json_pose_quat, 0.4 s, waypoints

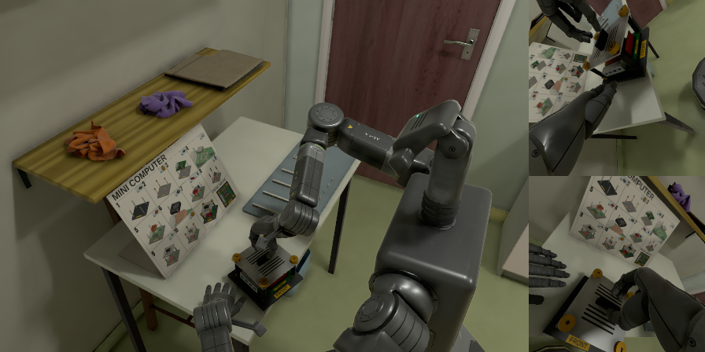R 396 17 125, 0 0 -100, 95 -32 0, 25, tips 15 27 124, 23 67 125, 6 67 125, -10 40 66, -22 39 60. L 417 212 24, 16 7 -98, -35 94 1, 30, tips 55 -104 74, 26 -143 97, 4 -153 102, -18 -145 97, -40 -123 85. Base. Camera 43 653 990, 37 -67 -64, -87 -49 0
{"right": {"position": [0.396, 0.017, 0.125], "rotation": [0.002, 0.814, 0.581, -0.001], "gripper": 0.025, "thumb": [0.015, 0.027, 0.124], "index": [0.023, 0.067, 0.125], "middle": [0.006, 0.067, 0.125], "ring": [-0.010, 0.040, 0.066], "little": [-0.022, 0.039, 0.060]}, "left": {"position": [0.417, 0.212, 0.024], "rotation": [0.087, -0.177, 0.980, 0.019], "gripper": 0.030, "thumb": [0.055, -0.104, 0.074], "index": [0.026, -0.143, 0.097], "middle": [0.004, -0.153, 0.102], "ring": [-0.018, -0.145, 0.097], "little": [-0.040, -0.123, 0.085]}, "base": [0.000, 0.000, 0.000]}

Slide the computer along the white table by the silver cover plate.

{"right": {"position": [0.396, 0.016, 0.125], "index": [0.024, 0.068, 0.125], "middle": [0.006, 0.068, 0.125], "ring": [-0.010, 0.041, 0.066], "little": [-0.021, 0.039, 0.060]}, "left": {"position": [0.416, 0.211, 0.025], "gripper": 0.029, "index": [0.027, -0.143, 0.098], "little": [-0.040, -0.122, 0.085]}}
